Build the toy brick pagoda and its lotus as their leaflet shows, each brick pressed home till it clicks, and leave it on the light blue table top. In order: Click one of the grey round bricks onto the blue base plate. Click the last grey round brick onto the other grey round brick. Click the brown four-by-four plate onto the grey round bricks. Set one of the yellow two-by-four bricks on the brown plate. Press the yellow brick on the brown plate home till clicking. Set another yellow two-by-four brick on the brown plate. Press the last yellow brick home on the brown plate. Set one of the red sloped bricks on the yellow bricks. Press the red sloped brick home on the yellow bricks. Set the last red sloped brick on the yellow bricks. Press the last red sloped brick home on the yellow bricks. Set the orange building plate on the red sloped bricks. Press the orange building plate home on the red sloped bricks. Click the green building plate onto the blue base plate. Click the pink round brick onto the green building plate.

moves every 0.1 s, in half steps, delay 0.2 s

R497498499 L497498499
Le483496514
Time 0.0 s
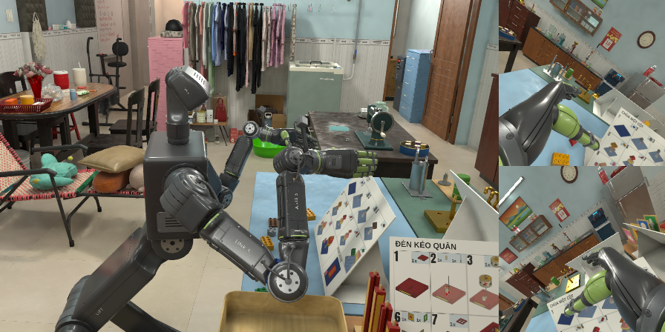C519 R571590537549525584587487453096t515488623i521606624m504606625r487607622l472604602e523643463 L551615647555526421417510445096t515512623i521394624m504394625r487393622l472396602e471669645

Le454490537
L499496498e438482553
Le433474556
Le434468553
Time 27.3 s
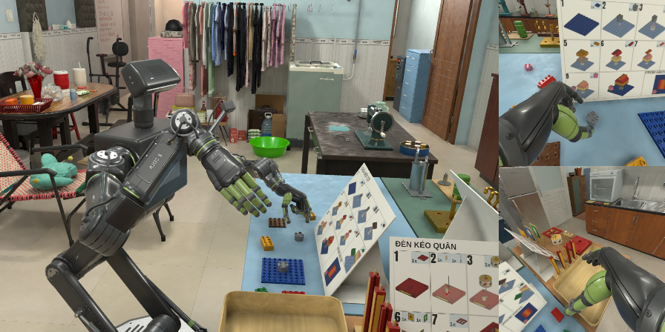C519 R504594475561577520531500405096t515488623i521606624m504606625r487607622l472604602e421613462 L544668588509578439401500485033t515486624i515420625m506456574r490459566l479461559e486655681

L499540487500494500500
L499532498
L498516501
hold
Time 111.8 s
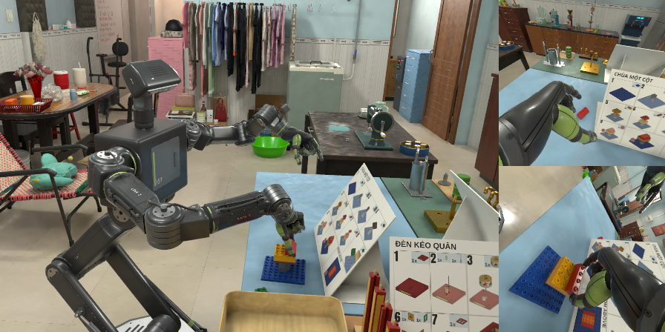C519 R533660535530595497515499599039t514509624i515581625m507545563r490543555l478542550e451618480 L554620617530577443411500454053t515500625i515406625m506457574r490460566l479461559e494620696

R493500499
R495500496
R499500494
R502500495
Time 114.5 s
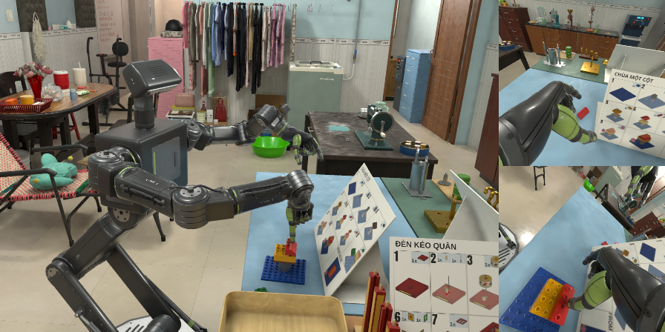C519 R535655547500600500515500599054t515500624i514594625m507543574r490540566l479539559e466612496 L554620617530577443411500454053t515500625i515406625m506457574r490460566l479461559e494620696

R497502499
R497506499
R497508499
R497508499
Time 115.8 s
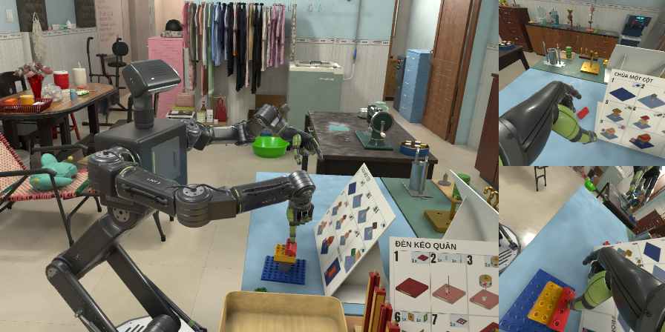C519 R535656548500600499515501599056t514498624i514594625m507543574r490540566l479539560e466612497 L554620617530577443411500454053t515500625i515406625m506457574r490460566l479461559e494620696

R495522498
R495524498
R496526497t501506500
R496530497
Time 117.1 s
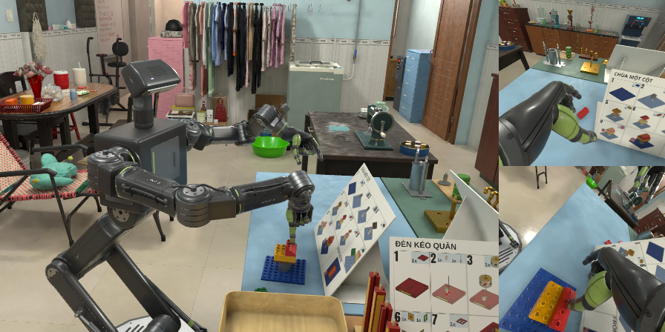C519 R535657548500600497515503599054t514500624i514594625m507543574r490540566l479539560e466612497 L554620617530577443411500454053t515500625i515406625m506457574r490460566l479461559e494620696

R493504488
R495500487
R495496491t505502500
R495492496t504499500
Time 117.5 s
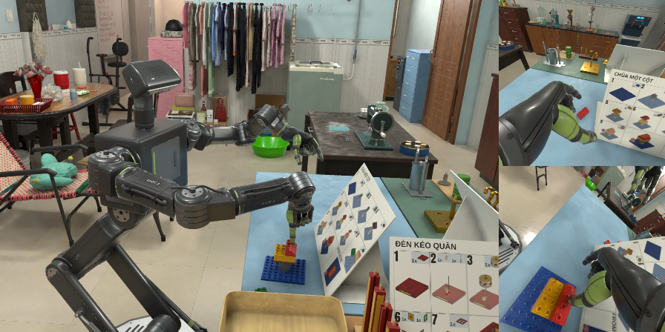C519 R535656546500600498515502599047t515507626i514594625m507543574r490540566l479539560e465613496 L554620617530577443411500454053t515500625i515406625m506457574r490460566l479461559e494620696

R496484500t502497499
R497480499t498494499
R497486499t496494499
Rt496495499
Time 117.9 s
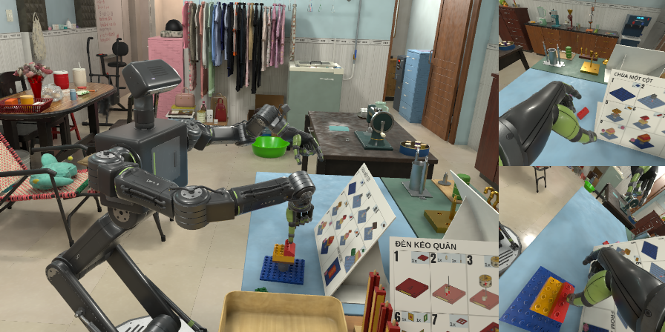C519 R535654545500600500515500599049t519505625i514594625m507543574r490540566l479539560e465612495 L554620617530577443411500454053t515500625i515406625m506457574r490460566l479461559e494620696

hold
hold
R495478491501508502500 L518506499507510505500
R491460484500518504500 L538516502516522507500
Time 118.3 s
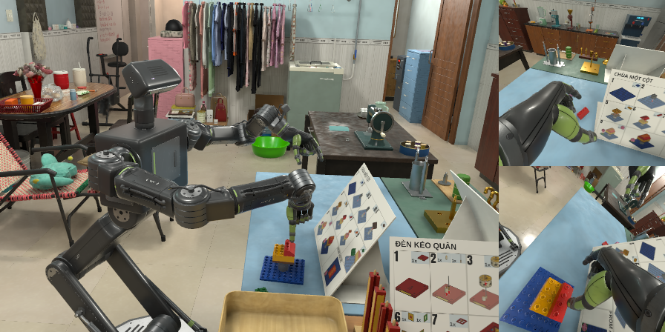C519 R535654545500600500515500599054t515500624i514594625m507543574r490540566l479539560e465612495 L554620617530577443411500454053t515500625i515406625m506457574r490460566l479461559e494620696

R489458476501526506500 L545520502518526508500
R487466473502532508500e478478469 L540520503518526508500
R485468469505534509500e473478465 L539522504517526506500
R484470468505534509500 L537524505515526506500
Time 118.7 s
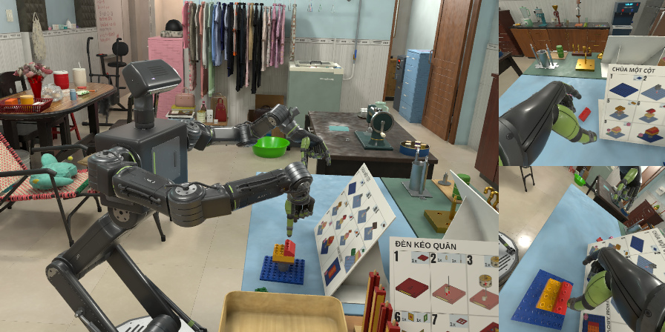C519 R533646541495600501533501594054t515500624i514594625m507543574r490540566l479539560e461608490 L563625618515585449404499470053t515500625i515406625m506457574r490460566l479461559e497621693

R484474468504534507500 L537528505512528505500
R484472468504536507500 L537530505512530505500
R484472468507536508500 L534532504513528502500
R485472465507534508500 L531532503510528501500
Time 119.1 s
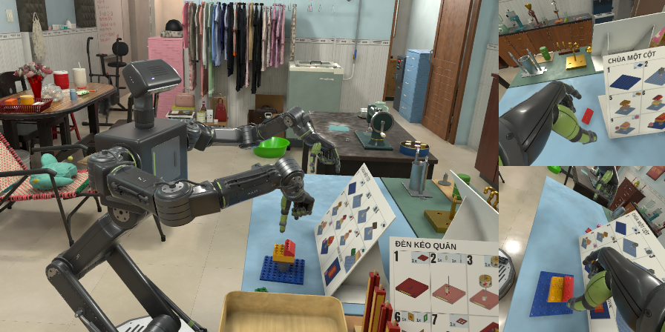C519 R530640534491599506556500583054t515500624i514594625m507543574r490540566l479539560e454604482 L571631619501590456400496491053t515500625i515406625m506457574r490460566l479461559e500622689

R485472465506534506500 L530534504510530501500
R483474466506534506500 L529538502507530501500
R483474466507534505500e465484474 L527542503506530499500
R483474466507534505500e460482474 L525544504506530499500
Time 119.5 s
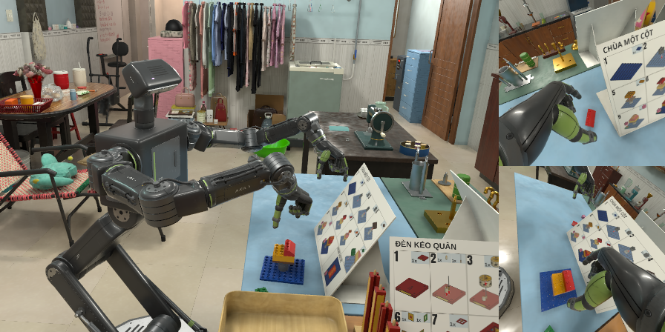C519 R527635527488598514576500565054t515500624i514594625m507543574r490540566l479539560e447602476 L578640620490593463401495513053t515500625i515406625m506457574r490460566l479461559e503624685

R483474466509534504500 L524546502505532497500
R482474464509534504500 L523548501504532495500
R482474464509534504500 L519554501504532495500
R483474466509534504500 L516556500503532494500
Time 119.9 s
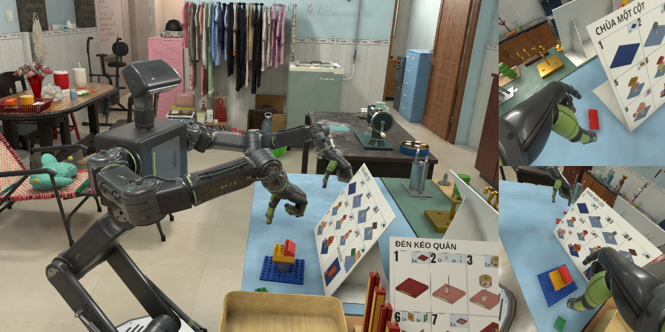C519 R524630520489597523590500544054t515500624i514594625m507543574r490540566l479539560e439599470 L584650621484594470407495536053t515500625i515406625m506457574r490460566l479461559e505627680

R481474467508534502500 L515558498501530493500
R480472465508534502500 L512556498501528493500
R480472465508534502500 L505534497502518495500
R481474467510534501500e463484487 L499510498
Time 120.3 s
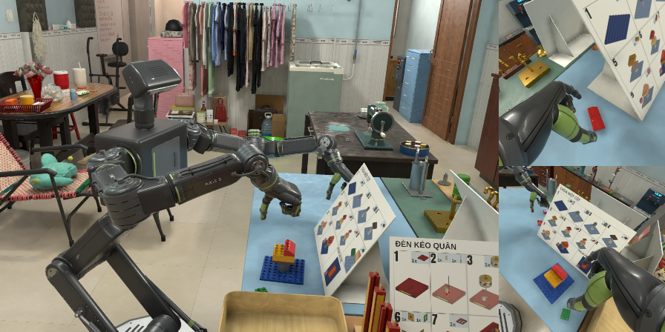C519 R521624513494595531598500519054t515500624i514594625m507543574r490540566l479539560e430596466 L587663621481595475417498556053t515500625i515406625m506457574r490460566l479461559e507630673

R481474467509536500500
R481474467509536500500
R481474467509534500500
R481476467509534500500
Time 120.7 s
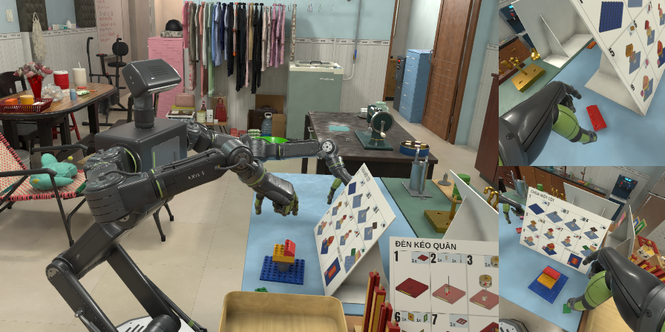C519 R518619506503592538600500492054t515500624i514594625m507543574r490540566l479539560e422594463 L587665621482595476419499558053t515500625i515406625m506457574r490460566l479461559e508631673

R481474467508534498500
R481474467508534498500 L498496501
R481474467508534498500
R480474468509534495500
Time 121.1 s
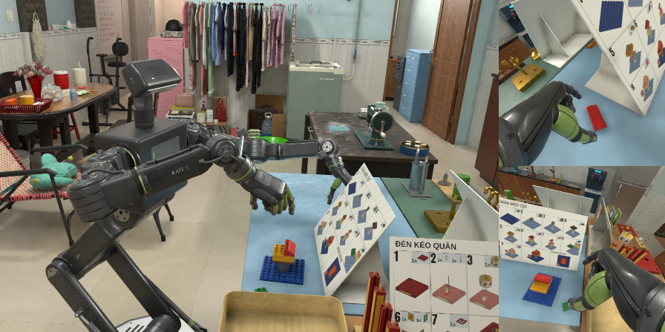C519 R515613499514590542594500467054t515500624i514594625m507543574r490540566l479539560e415593462 L587665621481595476419499558053t515500625i515406625m506457574r490460566l479461559e508631673

R481474470509534495500
R481474470507534496500
R481474470507534496500
R481474470508536493500e477492499
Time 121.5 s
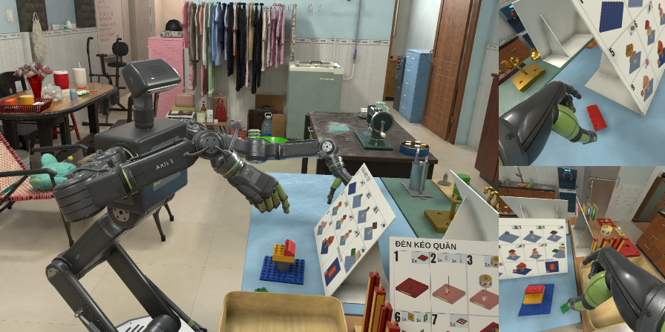C519 R511608492528587542583500444054t515500624i514594625m507543574r490540566l479539560e409592461 L587665621482595476419499558053t515500625i515406625m506457574r490460566l479461559e508631673

R481474470508534493500e477492499
R481474470506534494500e481494499
R482474471505534493500e487492501
R482474471505536493500
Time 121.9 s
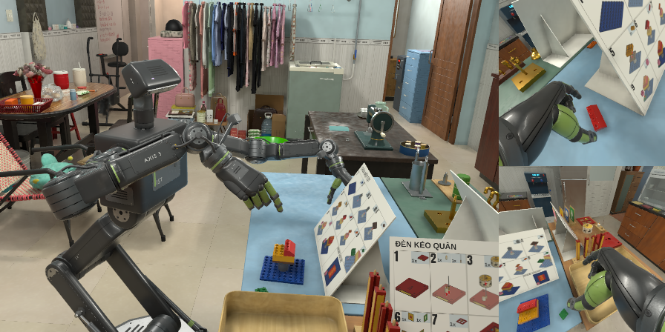C519 R508603485542583537566500425054t515500624i514594625m507543574r490540566l479539560e404591461 L587665621481595476419499558053t515500625i515406625m506457574r490460566l479461559e508631673

R481474470505536493500
R482474471505534493500
R482476471502532492500
R484478475502530492500
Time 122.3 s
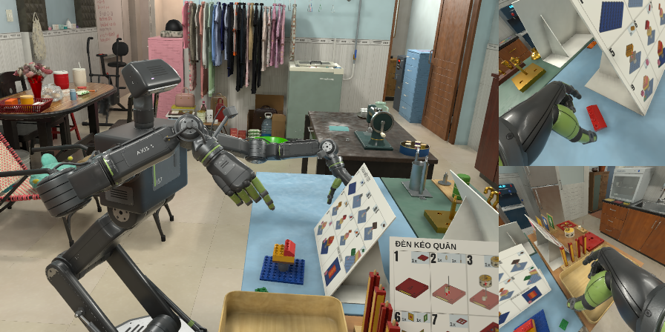C519 R505597478555579527544500410054t515500624i514594625m507543574r490540566l479539560e401589461 L587665621482595476419499558053t515500625i515406625m506457574r490460566l479461559e508631673

R489486485503520496500
hold
hold
hold
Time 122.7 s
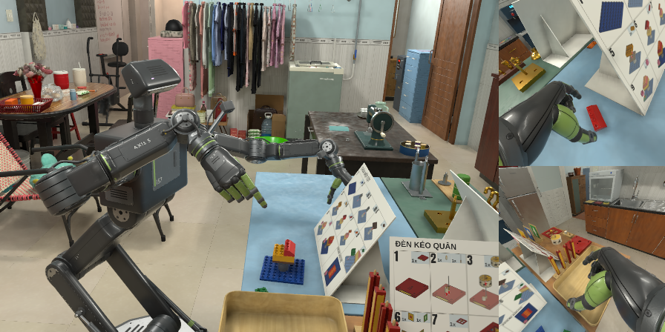C519 R503595475562576519530500404054t515500624i514594625m507543574r490540566l479539560e401588461 L587665621482595476419499558053t515500625i515406625m506457574r490460566l479461559e508631673

hold
hold
R497498502
R497498504
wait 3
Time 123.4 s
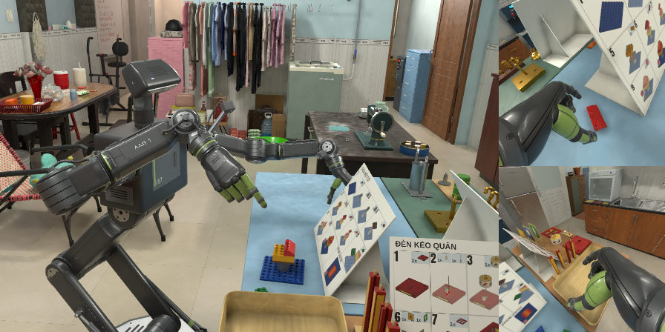C519 R503595475561577519530500405054t515500624i514594625m507543574r490540566l479539560e402588461 L587665621482595476419499558053t515500625i515406625m506457574r490460566l479461559e508631673

L492516493
L487534485497500499500
L487542485
L491540489
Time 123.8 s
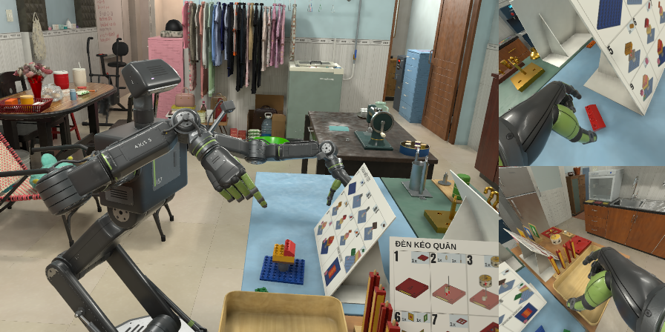C519 R503595475561577519530500405054t515500624i514594625m507543574r490540566l479539560e402588461 L586669619482595475419499558053t515500625i515406625m506457574r490460566l479461559e507633673

L494536494
L496528497
L498514501
hold
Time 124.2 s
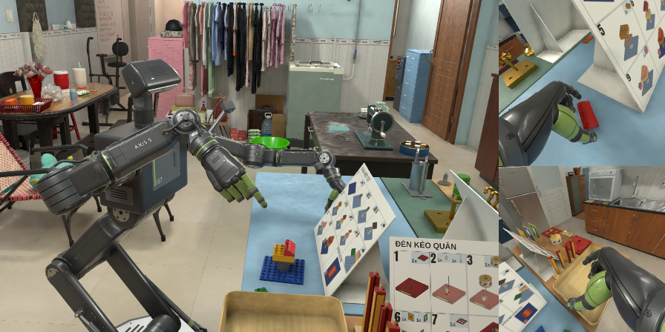C519 R504595475561577519530500405054t515500624i514594625m507543574r490540566l479539560e402588461 L585677618482595475419500558053t515500625i515406625m506457574r490460566l479461559e505637672

hold
hold
hold
L498498501
hold
L499498503
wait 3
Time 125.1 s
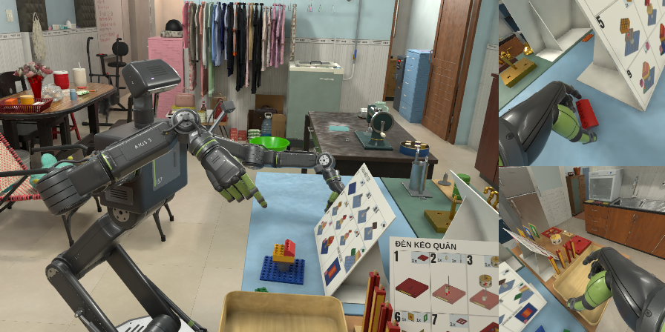C519 R504595475561577519530500405054t515500624i514594625m507543574r490540566l479539560e402588461 L585677618482595475419500558053t515500625i515406625m506457574r490460566l479461559e505637672

L497500499t500497500i500505500
hold
Li500505500
Lt500497499i500505500
Li500505500
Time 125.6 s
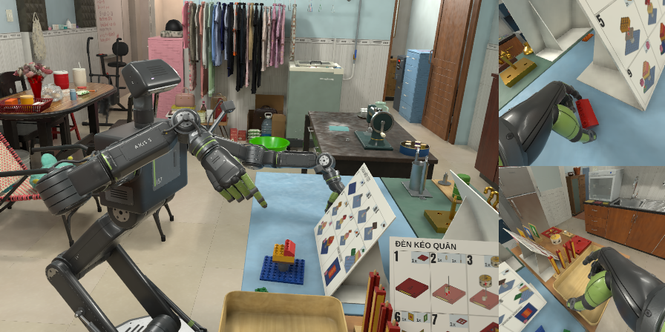C519 R504595475561577519530500405054t515500624i514594625m507543574r490540566l479539560e402588461 L585678618482595475419500558048t515497625i515411625m506457574r490460566l479461559e505637672

Lt500497500i500505500
Lt500495500i500505500
Lt500495500i500505500
Lt500499500i500501500
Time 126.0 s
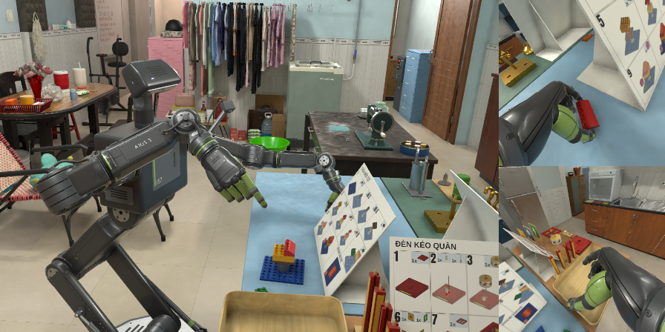C519 R504595475561577519530500405054t515500624i514594625m507543574r490540566l479539560e402588461 L585678618482595475419500558041t515493624i515417625m506457574r490460566l479461559e505637672

Lt500493500i500509500m500500499r500500499l500500499
Lt500484499i501517498m500500497r500500497l500500497
Lt501477498i502522497
Lm500500497r500500497
Lt501476497i502523496m500500497r500500497l501499498
Lt502476497m500500497l501499498
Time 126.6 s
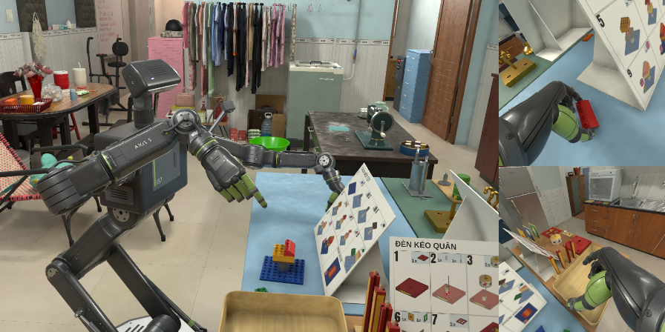C519 R504595475561577519530500405054t515500624i514594625m507543574r490540566l479539560e402588461 L585678618482595475419500558039t515492624i515419625m506457571r490460563l479461557e505637672

L498494501m500500497r500500497l501499498
L498468501m500500497r500500497l500500498
L496436505
L489412513t501477497m500500497r500499497l500500498
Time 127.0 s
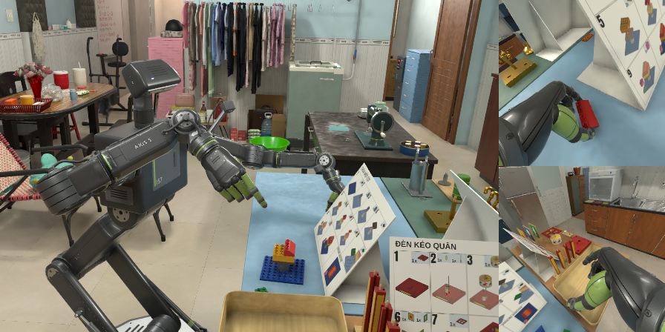C519 R504595475561577519530500405054t515500624i514594625m507543574r490540566l479539560e402588461 L585675618482595475419500558039t515492624i514419625m506457568r490460560l479459554e505636673

L480404525
L473400534e494460538
L470402537i503523496m500499498r500499499l500499499e490458540
L467404535
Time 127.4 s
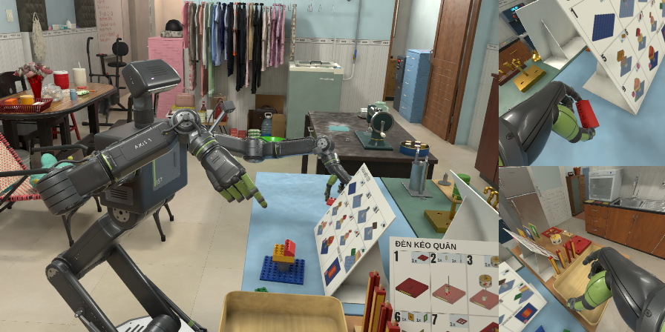C519 R504595475561577519530500405054t515500624i514594625m507543574r490540566l479539560e402588461 L582656623482595475419500558039t515492624i514419625m506457565r490459557l479459552e505629679

L465404524
L464414488t500477497m500499499r499499499
L464430449
L472454417500504500500
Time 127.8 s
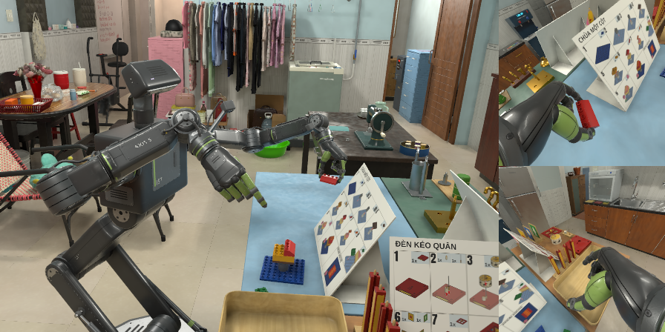C519 R503594475561577519530500405054t515500624i514594625m507543574r490540566l479539560e402588461 L575637627482595475419500558039t515492624i515419625m506455563r490458556l478459551e503622685

L479476402500510500500
L481490393501520502500
L484492394500528500500
L484492394500532500500
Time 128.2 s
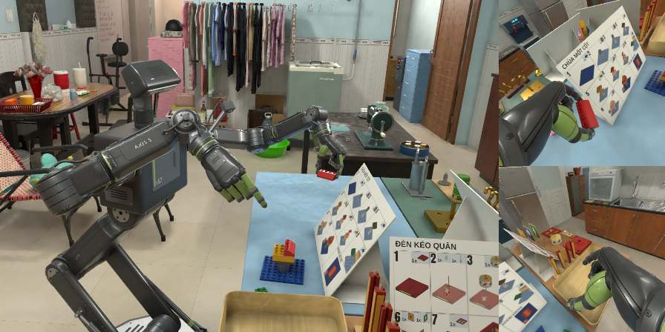C519 R504595475561577519530500405054t515500624i514594625m507543574r490540566l479539560e402588461 L570630607480595477423499564039t514492624i515419625m506455563r490458556l478458551e510621675

L484492394498532501500
L484492394497532499500
L482492395499532498500
L481492396500530500500
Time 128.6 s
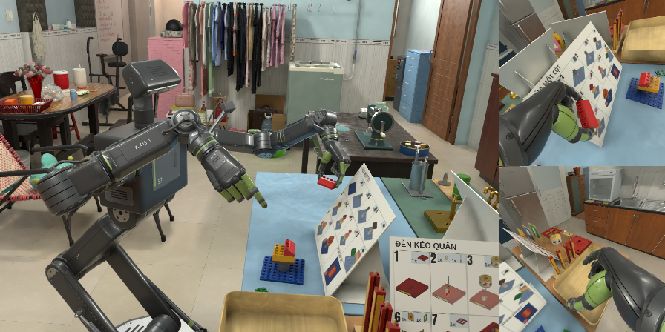C519 R504595475561577519530500405054t515500624i514594625m507543574r490540566l479539560e402588461 L567629584474595482441500581039t514492624i515419625m506455563r490458556l478458551e516620656

L478494395500530500500
L469500400499532498500t502477497r500499500e504476413
L458508404499532498500e497484421
L444518417498530501500e494498437
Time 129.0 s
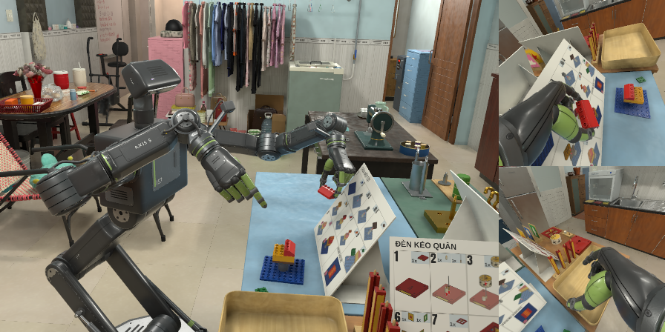C519 R503595475561577519530500405054t515500624i514594625m507543574r490540566l479539560e402588461 L562628561471595489462499592039t514492624i515419625m506455563r490457556l478458551e519615636

L432526428498530501500e491516448
L423532440499530498500e490528462
L414536449500532500500
L416538456500530500500
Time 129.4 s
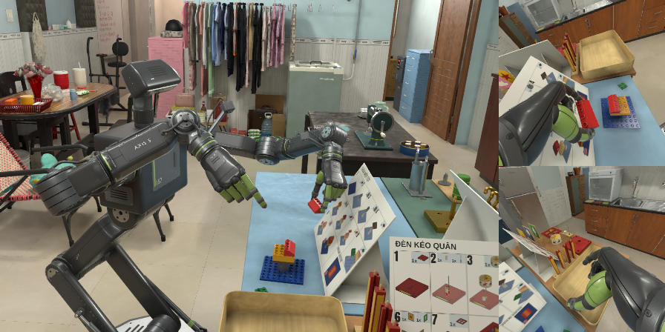C519 R503595475561577520530500405054t515500624i514594625m507543574r490540566l479539560e402588461 L548634545469595495484500599039t515492624i515419625m506455563r490457556l478458551e517617625

L419538458498528501500
L428536462498526501500
L442532471500522500500
L459530480500516500500
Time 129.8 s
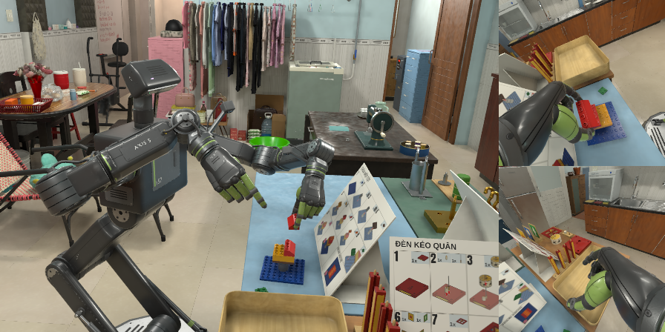C519 R503595475561577520530500405054t515500624i514594625m507543574r490540566l479539560e402588461 L531643535468595502506500600039t515492624i515419625m506455563r490457556l478458551e514624619

L475528489500510500500
L489516497
hold
L497498504
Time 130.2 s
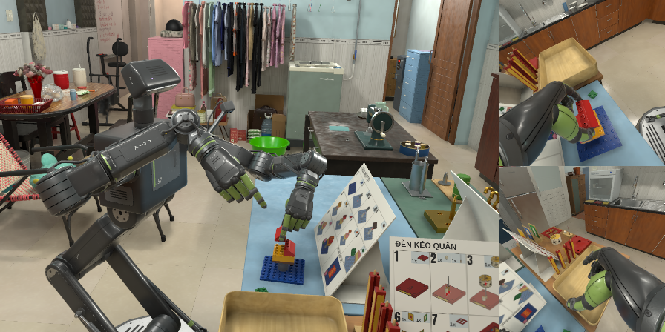C519 R503595475561577520530500405054t515500624i514594625m507543574r490540566l479539560e402588461 L525648532469595505514499599039t515492624i515419625m506455563r490457556l478458551e513627616

hold
L499498503t503477498
L500500504
L497506511
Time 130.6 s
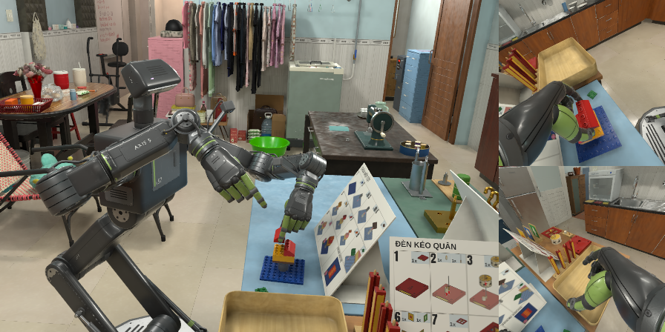C519 R503595475561577520530500405054t515500624i514594625m507543574r490540566l479539560e402588461 L525649532469595505514500599040t515492624i515419625m506455563r490457556l478458551e513627616

L495516516498500501500
L496526514
L498532508
L499530503
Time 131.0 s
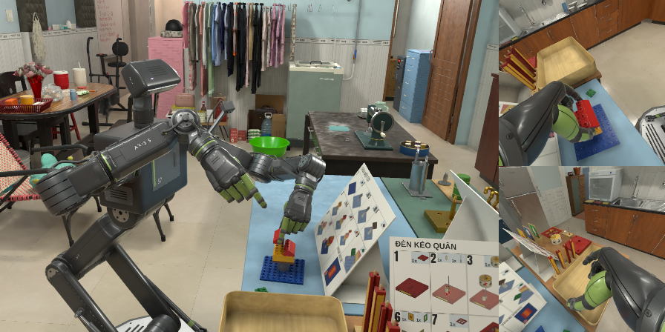C519 R503595475561577520530500405054t515500624i514594625m507543574r490540566l479539560e402588461 L524652534469595504514500599040t516492624i515419625m506455563r490457556l478458551e512631619

L499524503
L497512504t500476497
hold
L499498503
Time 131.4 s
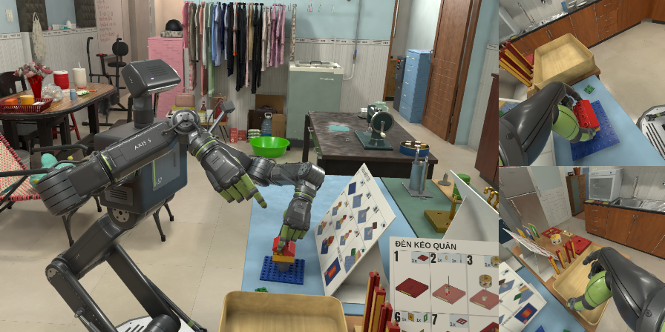C519 R503595475561577520530500405054t515500624i514594625m507543574r490540566l479539560e402588461 L524658534468595504514500599040t516492624i515419625m506455563r490457556l478458551e512633619

hold
hold
L500498500499502498500
L500498500499504498500
L501498502
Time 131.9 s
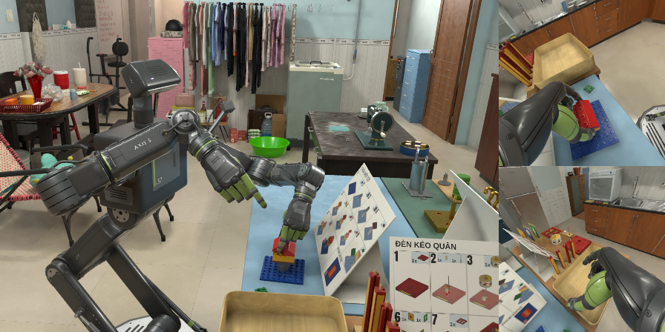C519 R503595475561577520530500405054t515500624i514594625m507543574r490540566l479539560e402588461 L524658534469595504514500599040t515492624i515419625m506455563r490457556l478458551e512633619

hold
hold
hold
hold
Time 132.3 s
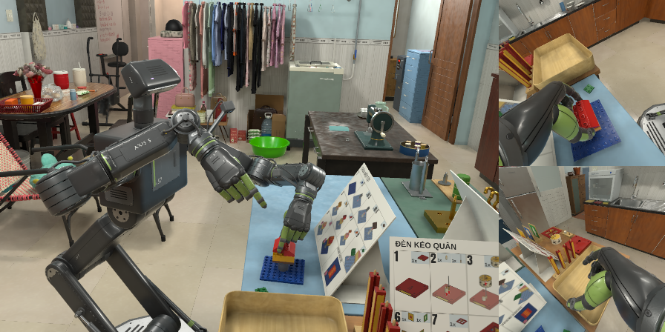C519 R503595475561577520530500405054t515500624i514594625m507543574r490540566l479539560e402588461 L525658534469595504516500599040t515492624i515419625m506455563r490457556l478458551e511633619

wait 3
L500498504
L500500504
L497504504
L499506503
L499506503
L499504503
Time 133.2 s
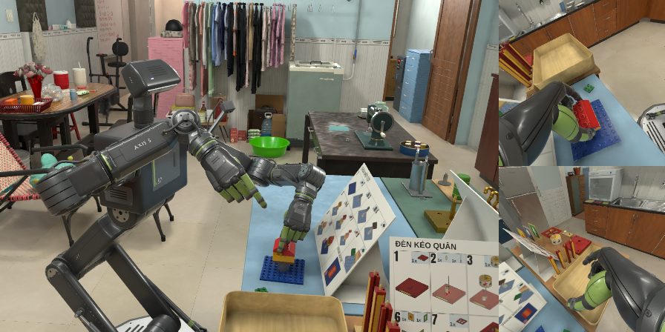C519 R503595475561577520530500405054t515500624i514594625m507543574r490540566l479539560e402588461 L525659534469595504516500599040t515492624i515419625m506455563r490457556l478458551e511634619

hold
hold
L497502499
L496500497
L499500498498498501500
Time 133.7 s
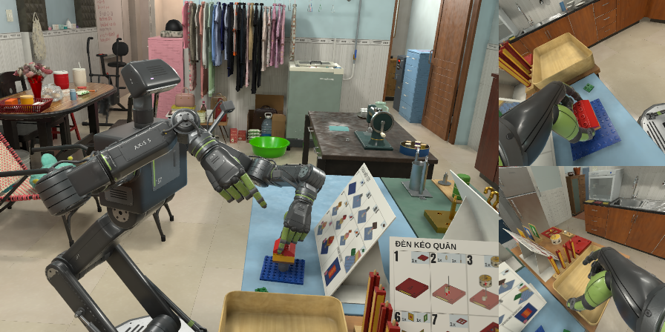C519 R503595475561577520530500405054t515500624i514594625m507543574r490540566l479539560e402588461 L525659534469595504516500599040t515492624i515419625m506455563r490457556l478458551e511634619

L504500503
L501500506
L500498509
L497500506
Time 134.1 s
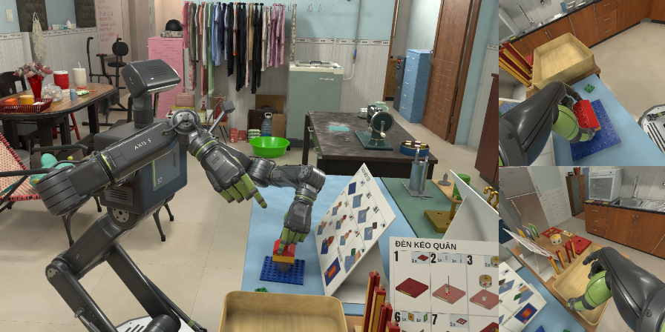C519 R503595475561577520530500405054t515500624i514594625m507543574r490540566l479539560e402588461 L525659534469595504515501599039t515492624i515419625m506455563r490457556l478458551e511634619

L495500503
L495498498
L496498497
L499498498
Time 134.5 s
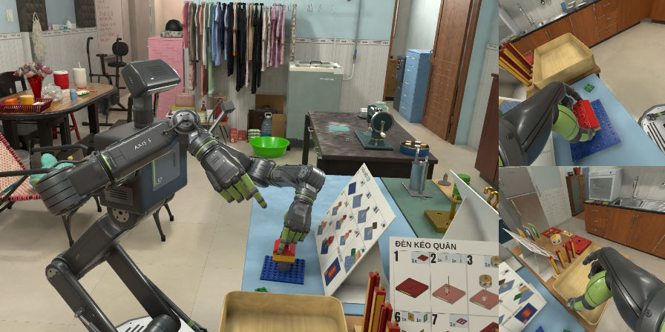C519 R503595475561577520530500405054t515500624i514594625m507543574r490540566l479539560e402588461 L525659534469595504515501599040t515492624i515419625m506455563r490457556l478458551e511634619

L503500501
L502502503
L500504504
hold
